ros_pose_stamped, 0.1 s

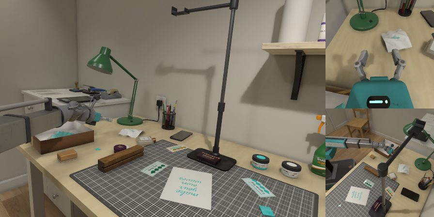R 892 -331 89, 73 -59 -35, -63 -78 1, 54. Camera -85 -504 358, 97 -11 -20, -10 -99 6
pose: {position: {x: 0.8921, y: -0.3309, z: 0.0888}, orientation: {x: 0.775, y: -0.272, z: 0.537, w: 0.193}}
gripper: {position: 0.0544}

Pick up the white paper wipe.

pose: {position: {x: 0.9110, y: -0.3780, z: 0.0785}, orientation: {x: 0.788, y: -0.280, z: 0.515, w: 0.188}}
